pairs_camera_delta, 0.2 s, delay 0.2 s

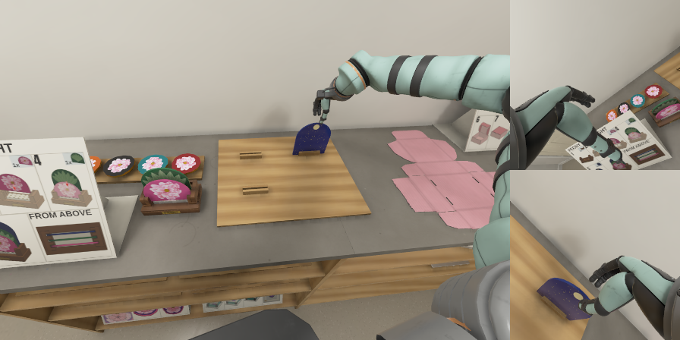R 206 -172 665, -4 68 73, -11 -73 67, 34, tips 12 16 105, 18 62 106, 3 62 105. L -342 -147 185, -3 68 74, 31 71 -64, 81, tips 13 10 103, 18 -89 104, 3 -90 105. Base. Head -18 42. Camera 543, 3 -68 -74

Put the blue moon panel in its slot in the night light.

R: position x=+5 y=-2 z=+2 rotation rx=+0.1 ry=+0.2 rz=+0.1 grip=-1 thumb thumb_x=+0 thumb_y=+1 thumb_z=+0 index index_x=+0 index_y=+0 index_z=+0 middle middle_x=+0 middle_y=+0 middle_z=+0 | L: position x=-1 y=+0 z=+0 rotation rx=+0.0 ry=+0.1 rz=-0.1 | base forward=+0 left=+0 turn_left=+0.0 | head pan=+0.1 tilt=-0.1
